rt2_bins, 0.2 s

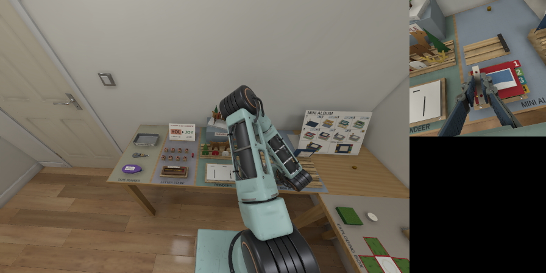R 440 -190 105, 64 -1 -76, -1 -100 0, 15. Base. Camera 1 139 780, 71 3 -71, 5 -100 0

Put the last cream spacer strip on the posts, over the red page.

0 129 132 128 128 128 128 237 128 128 128
